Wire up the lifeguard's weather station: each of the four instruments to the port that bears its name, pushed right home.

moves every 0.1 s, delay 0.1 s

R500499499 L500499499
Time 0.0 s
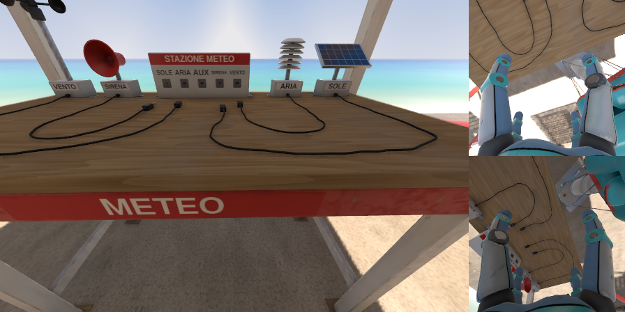C532 R509425316500600500408500462126t500427623i572500623m500572623r428500623e571395288 L436445306500600499592501539126t500573623i573500623m500427623r427500623e411406240 E477532

R500496499e502505512 L501496499e496502503
R500489498e502511528 L501488498e490503507
R501481499e499511535 L500480499e488500509
R501475500e495504528 L500475500e491496510
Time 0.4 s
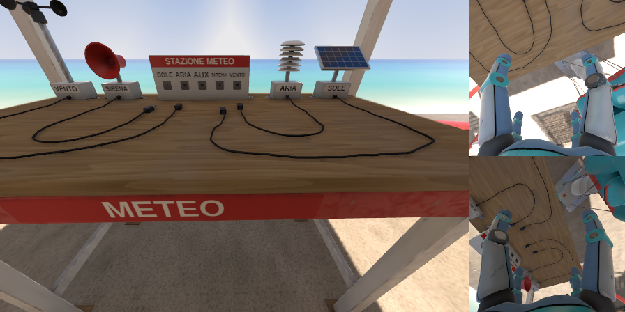C532 R508425316500600500408500462126t500427623i572500623m500572623r428500623e571400294 L436444306500600499592501539126t500573623i573500623m500427623r427500623e409409241 E477532

R501472499e494492513 L501472499e494494510
R501475498e497483503 L501475498e496493508
R500478498e499480499 L500479499e496493507
R500483499e501481500 L500483500e494494507
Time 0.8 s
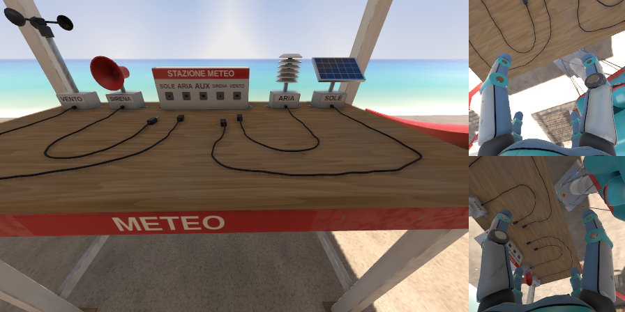C532 R509424316500600500407500462126t500427623i572500623m500572623r428500623e569407301 L436443306500600499592501539126t500573623i573500623m500427623r427500623e406416246 E477532

R500491500e503487501 L500491500e494499507
Le496503504
hold
R500498499
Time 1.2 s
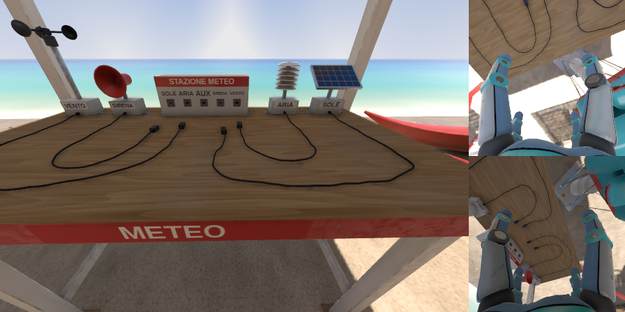C532 R508426316500600500408500462126t500427623i572500623m500572623r428500623e570407301 L436445306500600499592501539126t500573623i573500623m500427623r427500623e404421248 E477532

hold
Lt500498500i497500500m500503500r503500500
Lt500495500i494500501m500506501r506500501
Lt500491502i480500505m500520505r520500505
Lt500490502i480500504m500520504r520500504
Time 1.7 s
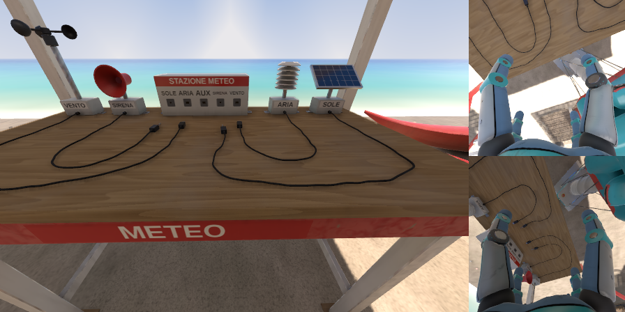C532 R508426316500600500408500462126t500427623i572500623m500572623r428500623e570407301 L436445306499600499592501539126t500570623i570500624m500431624r430500624e404421248 E477532

Lt500490502i480500503m500520503r520500503
Lt500492501i480500501m500515501r520500501
Lt500492500i480500500m500512500r520500500
Lt500493499i482500498m500509499r520500498
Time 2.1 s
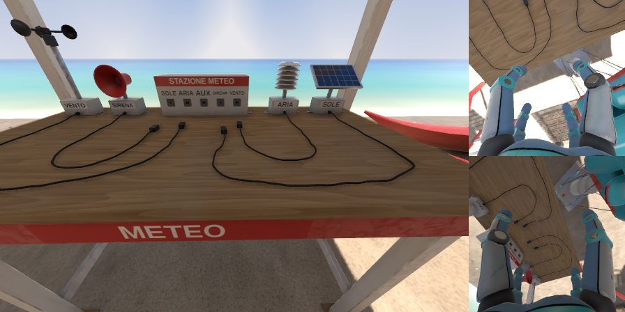C532 R508426316500600500408500462126t500427623i572500623m500572623r428500623e570407301 L436445306499600499592501539091t500558626i546500628m500453628r454500628e404421248 E477532

Lt500491498i487500497m500506498r519500496
Lt500492498i491500497m500505498r519500495
Li493500497m500505498r518500494
Lm500505497r517500492
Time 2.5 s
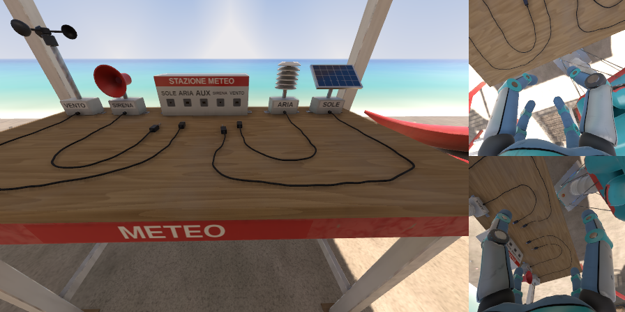C532 R508426316500600500408500462126t500427623i572500623m500572623r428500623e570407301 L436445306499600499592501539073t500549624i529500626m500462626r475500625e404421248 E477532

Lm500504498r517500491
Lr516500490
Lr515500489
Lr514500488
